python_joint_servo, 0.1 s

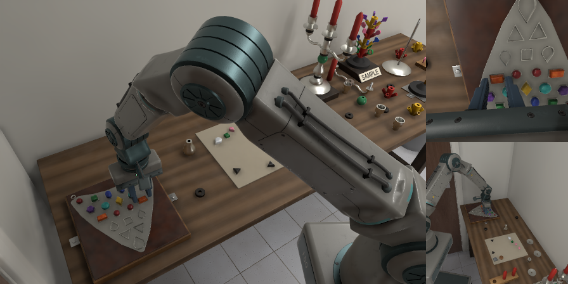R joints 16 49 -20 96 25 39 13, 531 -269 53, 1 1 -100, 88 47 1, 27. Torso joints 517. Base. Camera 381 229 746, -4 -70 -71, -100 3 2
arm.servo_j([0.278, 0.860, -0.343, 1.683, 0.438, 0.676, 0.223])
arm.gripper.move(0.027)
torso.move(0.517)
base.move(0.000, 0.000, 0.000)

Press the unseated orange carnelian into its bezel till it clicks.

arm.gripper.move(0.000)
